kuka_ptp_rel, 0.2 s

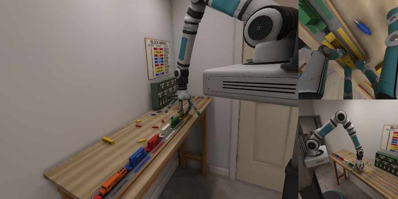R joints 12 47 112 1 23 56, 507 -94 38, -3 1 -100, 35 -94 -2, 32, tips 0 -25 146, 106 -34 135, 14 19 145, -14 18 146, -106 -34 135. Torso joints 822. Base. Camera -109 619 370, 78 -57 -24, -60 -79 -9

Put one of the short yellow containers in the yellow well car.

GRIP(35.8)
SET_thumb({thumb_x 0.0, thumb_y -1.9, thumb_z 0.1})
SET_middle({middle_x 1.1, middle_y 1.1, middle_z 0.6})
SET_ring({ring_x -1.1, ring_y 1.0, ring_z 0.0})
